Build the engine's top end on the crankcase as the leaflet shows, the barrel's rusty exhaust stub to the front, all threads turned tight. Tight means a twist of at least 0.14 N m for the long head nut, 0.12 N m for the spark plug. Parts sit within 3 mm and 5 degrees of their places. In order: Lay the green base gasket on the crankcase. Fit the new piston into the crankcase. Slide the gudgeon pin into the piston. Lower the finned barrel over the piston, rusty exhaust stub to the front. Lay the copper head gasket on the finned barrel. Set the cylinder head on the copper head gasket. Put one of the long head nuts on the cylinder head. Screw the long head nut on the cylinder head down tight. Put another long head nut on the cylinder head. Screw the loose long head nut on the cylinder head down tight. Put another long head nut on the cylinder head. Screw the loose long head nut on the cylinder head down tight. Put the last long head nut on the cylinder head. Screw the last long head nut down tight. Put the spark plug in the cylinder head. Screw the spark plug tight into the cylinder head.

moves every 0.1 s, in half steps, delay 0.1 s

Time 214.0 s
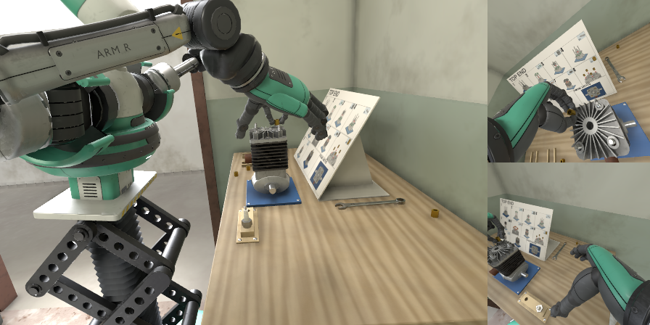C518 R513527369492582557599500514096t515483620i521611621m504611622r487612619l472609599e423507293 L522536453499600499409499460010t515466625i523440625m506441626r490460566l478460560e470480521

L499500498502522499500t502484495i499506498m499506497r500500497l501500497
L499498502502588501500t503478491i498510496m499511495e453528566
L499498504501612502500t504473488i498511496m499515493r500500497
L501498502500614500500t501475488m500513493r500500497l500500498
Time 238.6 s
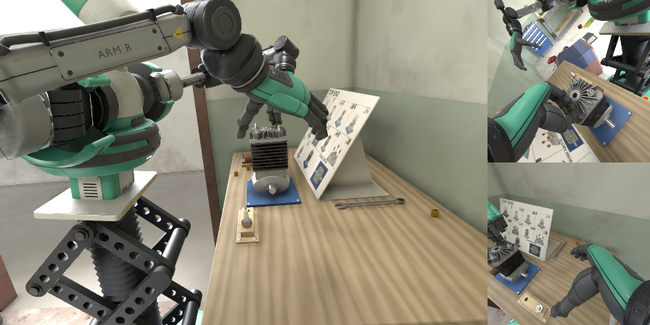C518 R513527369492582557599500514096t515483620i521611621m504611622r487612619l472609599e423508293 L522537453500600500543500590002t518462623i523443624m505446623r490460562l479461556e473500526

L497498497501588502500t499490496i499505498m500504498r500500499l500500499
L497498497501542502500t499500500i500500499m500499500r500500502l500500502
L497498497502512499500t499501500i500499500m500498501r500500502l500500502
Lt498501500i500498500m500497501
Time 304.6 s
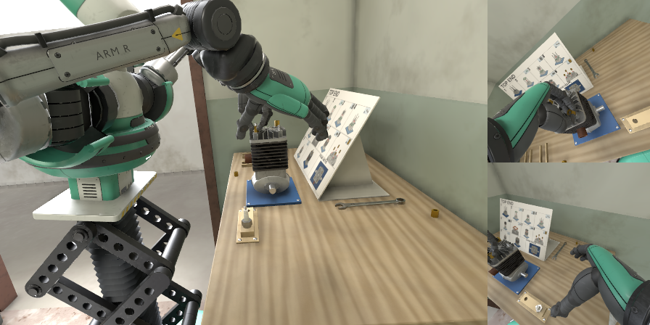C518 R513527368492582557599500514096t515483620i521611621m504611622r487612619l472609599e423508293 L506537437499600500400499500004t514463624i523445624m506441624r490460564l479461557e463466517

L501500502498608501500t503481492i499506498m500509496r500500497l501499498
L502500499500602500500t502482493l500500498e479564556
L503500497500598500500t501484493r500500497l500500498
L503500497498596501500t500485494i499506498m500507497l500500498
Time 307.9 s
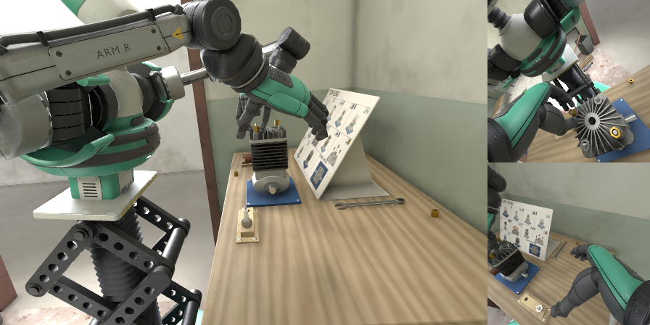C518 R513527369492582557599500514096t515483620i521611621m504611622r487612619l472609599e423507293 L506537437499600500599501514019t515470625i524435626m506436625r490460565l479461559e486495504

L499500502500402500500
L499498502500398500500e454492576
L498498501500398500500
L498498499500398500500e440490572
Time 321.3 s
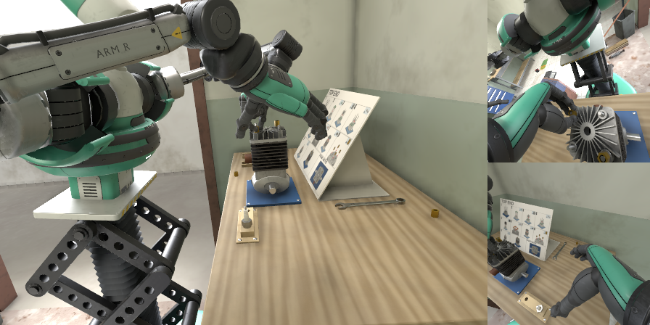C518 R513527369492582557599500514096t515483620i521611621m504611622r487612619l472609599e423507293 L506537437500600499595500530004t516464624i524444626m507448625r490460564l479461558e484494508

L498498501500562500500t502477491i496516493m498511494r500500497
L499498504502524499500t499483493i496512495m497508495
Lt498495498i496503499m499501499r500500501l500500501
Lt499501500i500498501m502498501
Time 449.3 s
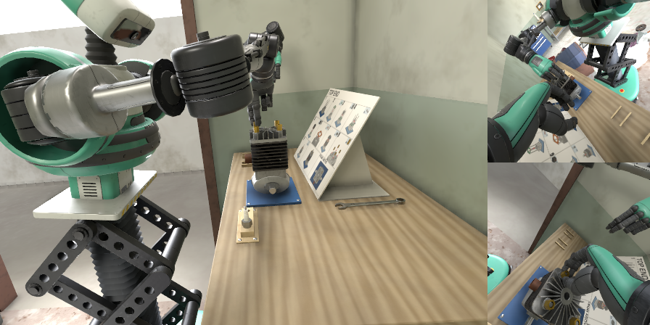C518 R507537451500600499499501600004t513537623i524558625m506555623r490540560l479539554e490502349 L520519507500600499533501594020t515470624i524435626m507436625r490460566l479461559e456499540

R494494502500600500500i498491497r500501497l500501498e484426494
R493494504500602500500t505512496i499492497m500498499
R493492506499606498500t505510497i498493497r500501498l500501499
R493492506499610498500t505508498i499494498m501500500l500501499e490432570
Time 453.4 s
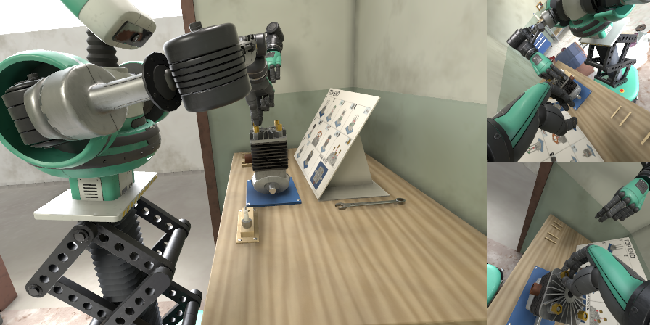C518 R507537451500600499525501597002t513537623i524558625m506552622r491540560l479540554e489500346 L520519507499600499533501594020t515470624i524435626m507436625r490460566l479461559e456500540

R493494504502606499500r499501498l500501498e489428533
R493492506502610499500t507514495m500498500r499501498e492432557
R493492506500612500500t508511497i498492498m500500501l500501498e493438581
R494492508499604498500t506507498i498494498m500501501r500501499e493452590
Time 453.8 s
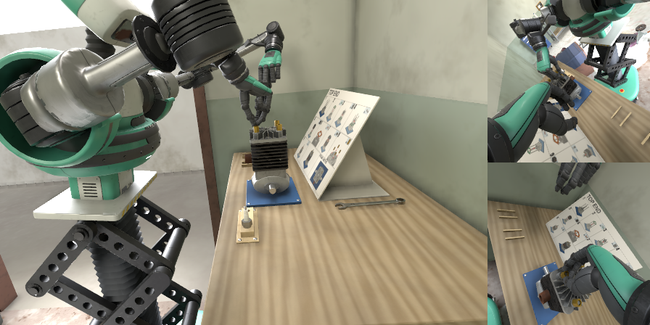C518 R506536451499600501591501542000t512539623i524558626m506550622r490540557l479541552e487484355 L520519507499600499533501594020t515470624i524435626m507436625r490460566l479461559e456499540

R496492507499532496500t502503499i499497499m500500499l500500501e498484534
R498494507499446498500t499500500i500500499r500500501e504522463
R501496504500398500500t500499499i500500499m500501499
R501498504499388498500t500499500i500501500m500502500
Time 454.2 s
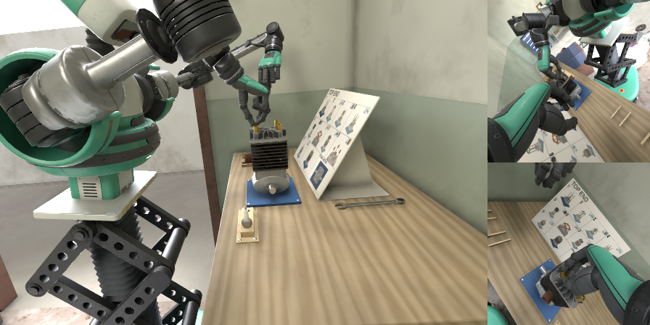C518 R506536451499600500588501547002t511537623i524559625m505550622r490541558l478541552e487483356 L520519507499600499533501594020t515470624i524435626m507436625r490460566l479461559e456499540

R499498504499390498500t500498500i500502500m500503500e505554455
R499500504499396498500t501495500i500505500m501508501r500500501
R501500504502398499500t503493501m501513503r500500502l500500502
R501500502502396499500t503494501m501514504l501498505
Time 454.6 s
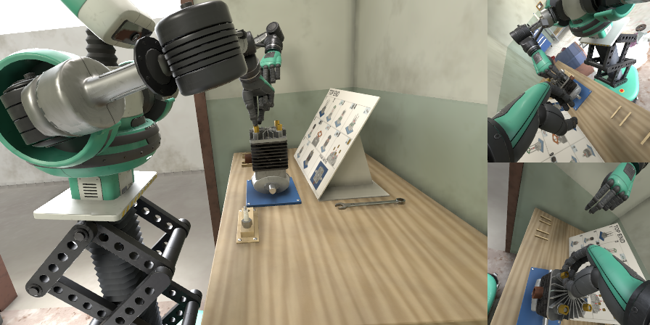C518 R506536452500600500521500598014t512532623i524563625m506558623r490541559l478541553e489498346 L520519507500600499533501594020t515470624i524435626m507436625r490460566l479461559e456499540

R502502499500394500500t503503501i499495500m500506503r500500507l501498506
R502502499500390500500i499495500m500502501
R502502501500386500500i500495500e513524592
R501502502499384498500t501503499i500498499m500497499
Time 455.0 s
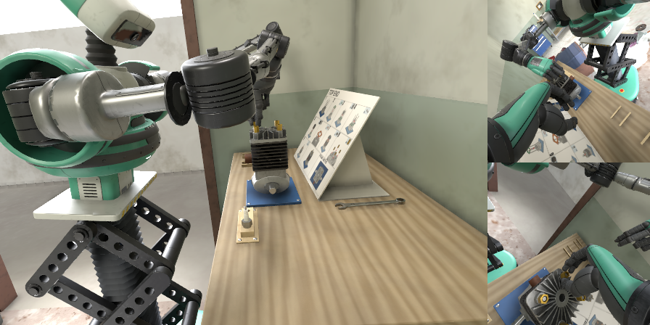C518 R506536452500600500454500589014t515534624i524560625m506565625r490540565l479539559e492507354 L520519507500600499533501594020t515470624i524435626m507436625r490460566l479461559e456499540

R499500502499418498500t502517494i498491497m500490496r500500498l500500499
R498500501500504500500t504529487i497485494m499484493r500500497l500500497
R499500498498578499500t504534483i497484493m499485493e498492423
R499498496499612498500m499492496r500500497l501501497
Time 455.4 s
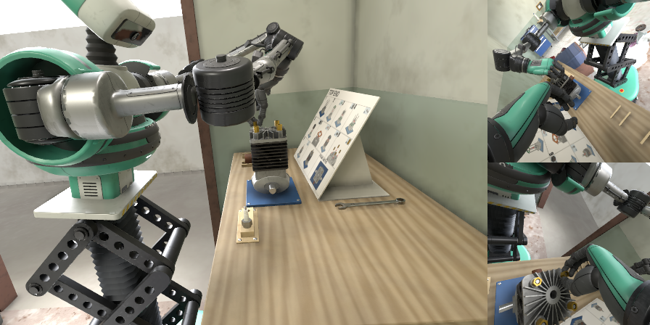C518 R507536452499600500431500572003t515537623i524558625m506552620r490540563l479539557e492508367 L520520507499600499533501594020t515470624i524435626m507436625r490460566l479461559e456499540

R496496499500616500500t506530485i496481492m500498500r500500497
R494496502502612499500t508523489i496481492m500497499l501501498e481452424
R495496504501606498500t509520491i498484494m500498499r500500497l500500498
R495496504501604498500t509518493i499486495m500500501l500500498
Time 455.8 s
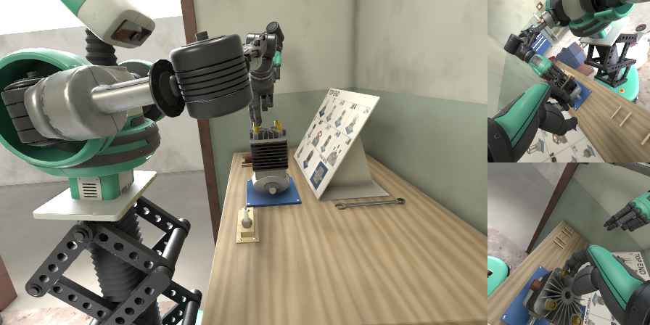C518 R507537451499600499504501600000t510541622i522559625m505549620r490540560l479540554e490502348 L520519507500600499533501594020t515470624i524435626m507436625r490460566l479461559e456499540

R493494506502602499500t509513496i499489497m500503502r500501497l500500498e483426499
R493494506502604499500t509509497i498491497l500501498e486424529
R494494508499608498500t510507499i498493498m501504502e489428555
R494494508499612498500t509503499i499495498m501505501r499501499e490434578
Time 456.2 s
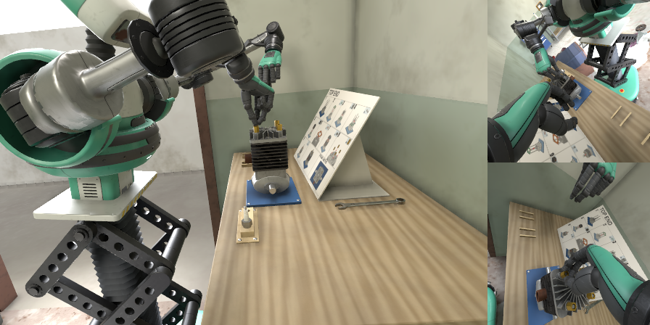C518 R506536451499600499578501563001t511539623i524558625m505552622r490541557l479541552e486485350 L520519507499600499533501594020t515470624i524435626m507436625r490460566l479461559e456499540

R494492508501614498500t507503500i499496499m500503501l500501499e490446593
R494492508501582498500t503502499i500498499m499500500r500501500e491466576
R496494507499538498500t498502499i500501500m500498499r501499500l500499500
R499496504499510498500t496501499m500497498l500499501
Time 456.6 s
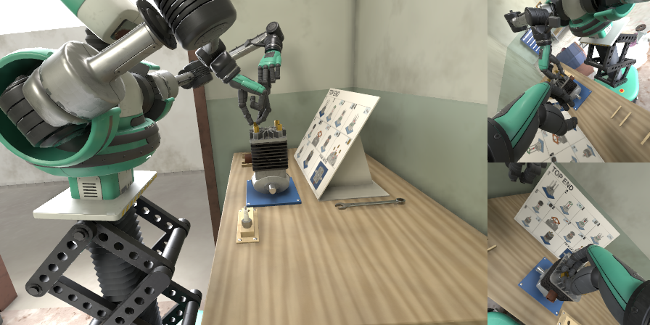C518 R505535452499600500599501510005t514537624i524558625m505557623r490542557l478541551e485478364 L520519507499600499533501594020t515470624i524435626m507436625r490460566l479461559e456499540

Rt497500499i500503500m500498498
Rt499499499i500503500m500499498
Rt499497500i500504500m500501499
Rt502494501i500504500m501505501r500499502l501499503
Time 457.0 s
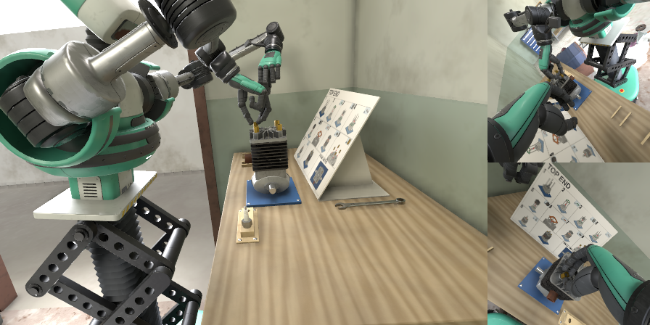C518 R506535452499600500600501510009t511536623i524561625m505558623r491541557l478541552e485477364 L520519507499600499533501594020t515470624i524435626m507436625r490460566l479461559e456499540

Rt503494501m501507502r499501505
Rt503496501i500501500m502508503r499500505
Rm501506502l500500502
Rm500500501r500500502
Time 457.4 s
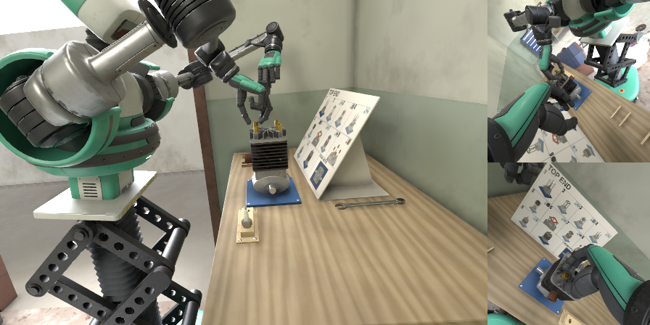C518 R505535452500600500599500510020t514530624i524564625m506566625r490541562l479540555e485477365 L520519507500600499533501594020t515470624i524435626m507436625r490460566l479461559e456499540

R499500498t501500500r500500502l500500502
Rr500500502
Rr500500502l500500502
Rr500500502
Rl500500502
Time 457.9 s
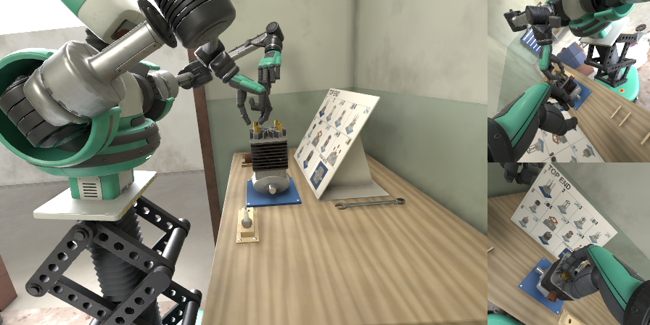C518 R505535452500600500599500510020t515530624i524564625m506565626r490541565l478540558e485477364 L520519507500600499533501594020t515470624i524435626m507436625r490460566l479461559e456499540

R500498500500498500500l501500501
R500500500500466500500
R501502498500422500500l501499501
R503502495500396500500e508544414
R503502495502390499500
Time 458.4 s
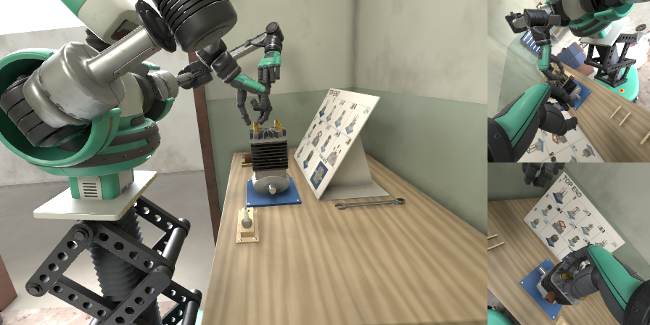C518 R505536452500600499593501535020t515530624i524564625m506565626r490541566l479539559e486480358 L520519508500600499533501594020t515470624i524435626m507436625r490460566l479461559e456499540

R501502498502392499500
R504502499502396499500
R504500501502398499500
R504502501500396500500e520584519
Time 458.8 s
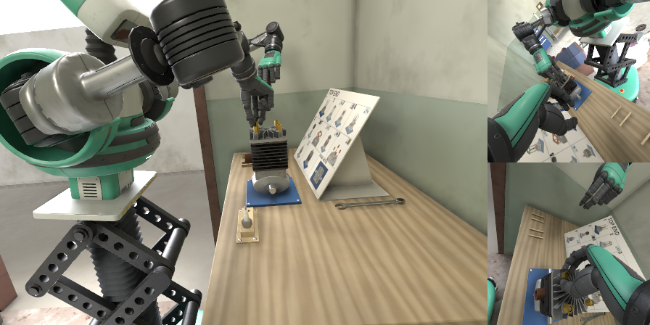C518 R506536451500600499534501594020t515530624i524564625m506565626r490541566l479539560e488496345 L520519507500600499533501594020t515470624i524435626m507436625r490460566l479461559e456499540

R502502501500394500500t500503500i500497500m500496500
R502502501500390500500t500504500i500495500m500494500
R501500502500386500500t500504500
R499502502500384500500t500504500i500495500m500496499
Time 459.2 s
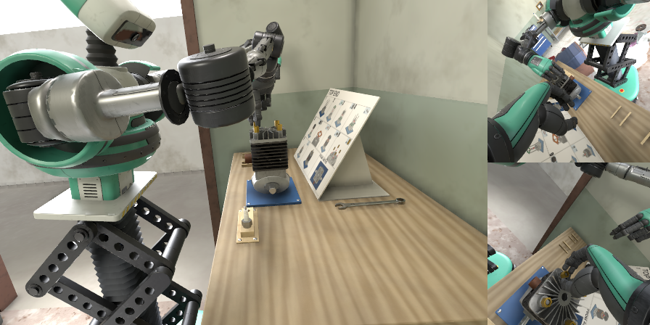C518 R507536452500600499467501595015t515532624i524562625m506561626r490541566l479539560e492507354 L520519507500600499533501594020t515470624i524435626m507436625r490460566l479461559e456499540

R499500502502404499500t500502499i499498499e500500592
R500500500500486500500t501512496i498494498m500494497r500500498l500501498
R499498498498568499500t502521491i498491496m499491495r500500497l501500497e499494434
R500500494499608498500t502521492l501500497
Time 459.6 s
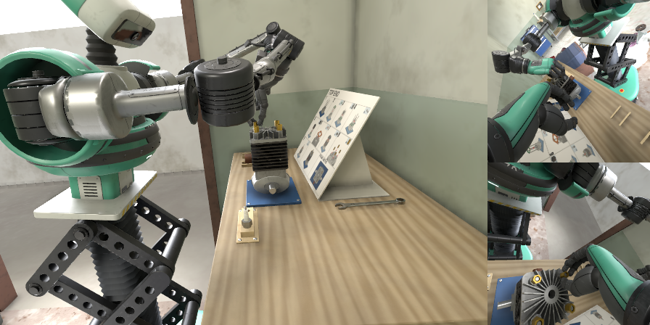C518 R507536452500600500428500570006t515535623i524559625m506555623r490541565l479539559e492509363 L520519508500600499533501594020t515470624i524435626m507436625r490460566l479461559e456499540

R499498498502614499500t503517494m500496499r500500497l501500497e488472403
R498496501502612499500t504518493i498488496m500494498r500500497
R496496501500608500500t505521491i497486495m500493497l500500498
R494494502500604500500t505520491i497487495r500500497l500500498
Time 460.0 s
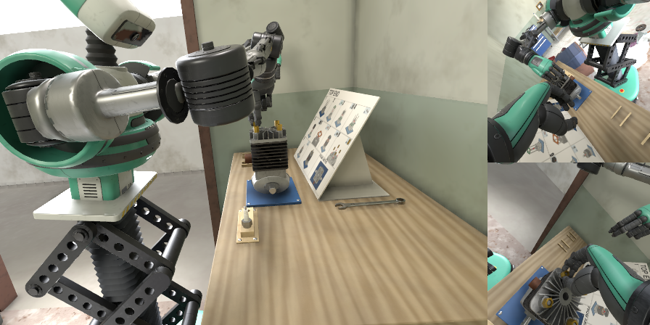C518 R507537451500600499491500600003t513538623i524559625m506553623r490540561l479539555e490504349 L520519507500600499533501594020t515470624i524435626m507436625r490460566l479461559e456499540

R495494504502604499500t505518493i497488496m500494497l500500498
R493492504502606499500t506515495i498490497m500496498r500501497l500501498e488428524
R493492506500608500500t507513496i498492498m500500501l500501498e492428548
R493492506500612500500t508509498i498494498m500502502e493436575
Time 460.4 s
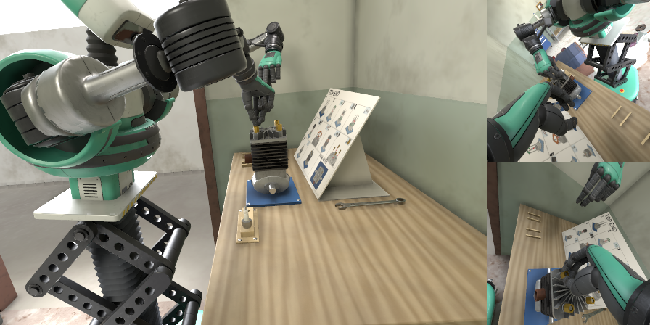C518 R506537451499600500562500578000t511539622i524557625m506549622r490540558l479540553e488491347 L520519507499600499533501594020t515470624i524435626m507436625r490460566l479461559e456499540

R494490508499614498500t507506499i498495499m500503502e493446596
R496492507499558498500t503503499i499497499m500501500
R498494507498468499500t499500500i500499500m500499499l500500501
R501498504498408501500t499500499i501500499m500499498
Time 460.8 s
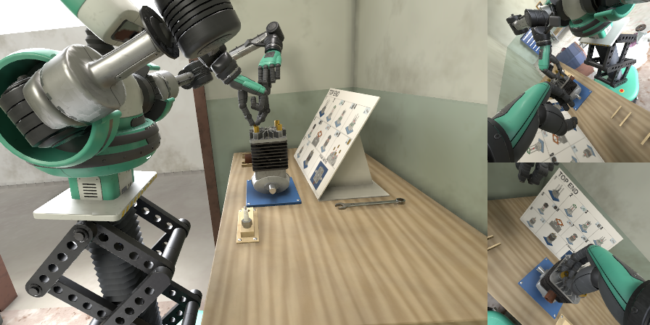C518 R506536451500600500597500526003t512538623i524559626m505552623r490541557l479540552e487483357 L520519507500600499533501594020t515470624i524435626m507436625r490460566l479461559e456499540

R501498504500390500500t500499499i500501499m500501499e504550430
R501500504501390498500t500498499i500502499m500502499
R501500504501394498500t500497500i500503500m500504500
R501500502502398499500t502494501i500504500m501511502r500499503l501499502
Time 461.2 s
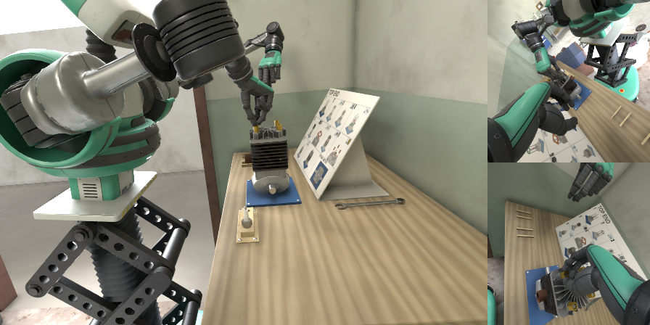C518 R506536451500600500552500586006t511535623i524560625m505552622r490541557l478540553e488494346 L520519507499600499533501594020t515470624i524435626m507436625r490460566l479461559e456499540

R501500502500398500500t504493501m501514503r500499506l501498503
R500502500500394500500t504500501i499497500m501508503r500499508l500499507
R502502499500390500500t502504501m501504502l500500505e517544564
R502502501500386500500i499496500m500502501
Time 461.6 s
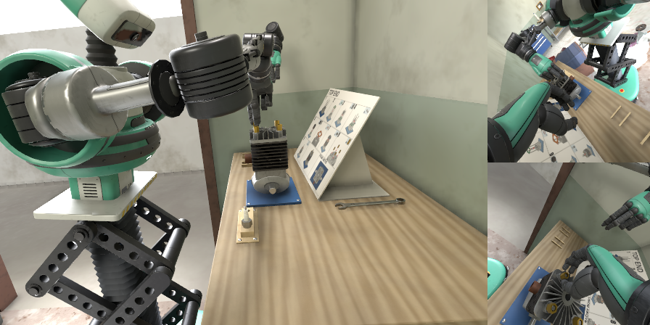C518 R506536452499600500479500598017t514531624i524561625m506565625r491540564l479538558e491506353 L520519507500600499533501594020t515470624i524435626m507436625r490460566l479461559e456499540

R501502502499384498500t500504500i500497500m500501500
R499502502502398499500t502512496i499494498m499493497r500501499l500500499e502500598
R500500500500476500500t503525489i498488495m499486494r500500497l500500497
R499498498498562499500t505534482i497484492m499482492l501500497
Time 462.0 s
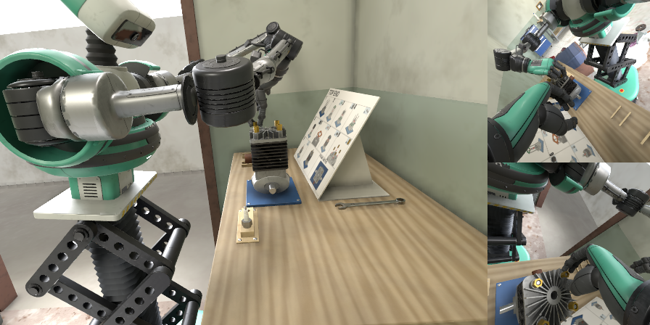C518 R507536452499600501421499562011t515535624i524558625m506564625r490540566l479539559e493508368 L520519507500600499533501594020t515470624i524435626m507436625r490460566l479461559e456499540

R498498494499608498500t505531484i497484493m500489495r500500497e494490397
R495496497501616498500i496481492m500494498r500500497l501501498
R494494502499612498500t510526488m500496499l501501498
R495494504500608500500t510521491i496482494m500497500r500500497l500500498e480440441
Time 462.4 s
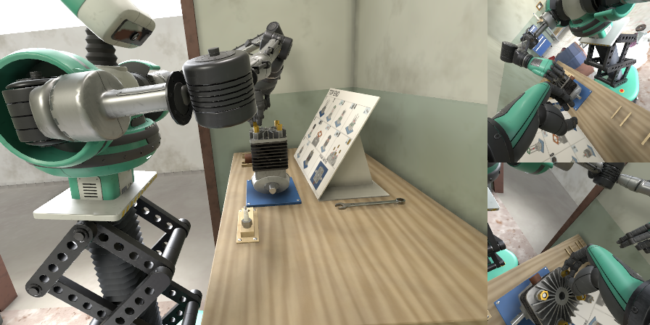C518 R507537451500600499479501598000t510542621i525559625m506551620r491540561l479540555e490504349 L520519507499600499533501594020t515470624i524435626m507436625r490460566l479461559e456499540

R495494504502606499500t510519493i497486495m500499500l500500498
R493494504501602498500t511515495i497489496m500502501r499500497l500500498
R493494504501604498500t511508498i497492497m500504502l500501498
R493492506501606498500t511505499i498494498m500505502r500501498e488428545
